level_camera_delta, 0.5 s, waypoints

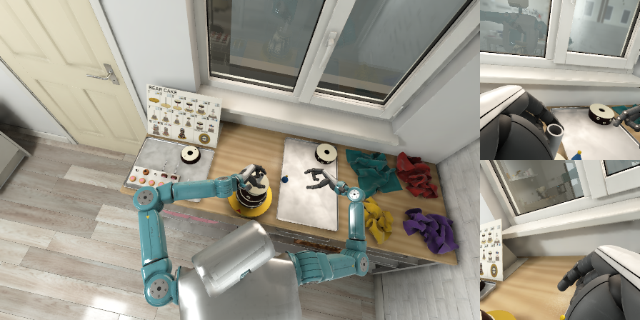R 407 1075 509, -87 49 1, 2 1 100, 42, tips 15 8 125, 15 85 126, 6 44 74. L 172 983 460, 77 63 -7, -13 4 -99, 31, tips 15 -15 124, 15 -79 125, 7 -44 74. Base. Camera 1263, 6 87 49, 100 -7 0

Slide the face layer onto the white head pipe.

R501500500500500500501t500500500i500500500m500500500 L505503499499501500501t500500501i500500500m499499503 B494479515
